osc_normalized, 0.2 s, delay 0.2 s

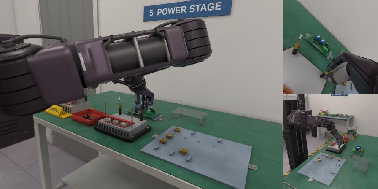R 521 -78 84, 0 0 -100, 100 2 0, 6, tips 13 30 105, 20 49 105, 5 47 105, -8 34 52, -18 33 47. Base. Camera -59 -476 324, 80 55 -24, 57 -82 2

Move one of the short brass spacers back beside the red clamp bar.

[-0.001, -0.004, 0.078, 0.000, 0.000, 0.000, 1.00, 0.000, 0.000, 0.000, 0.000, 0.000, 0.000, 0.000, 0.000, 0.000, 0.000, 0.000, 0.000, 0.000, 0.000, 0.000, 0.000, 0.000, 0.000]
